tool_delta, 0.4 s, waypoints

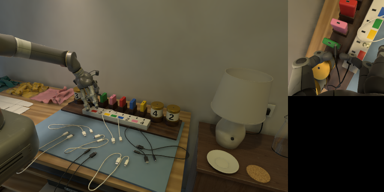R -277 504 1000, 43 87 24, 4 25 -97, 19, tips 0 -22 157, 30 125 157, 0 20 160, -30 124 157. Base. Camera 627, 2 45 89, 100 -4 0

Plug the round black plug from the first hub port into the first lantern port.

R500500500500500500490t500505500i500500500m500495500r500500500 B500500500
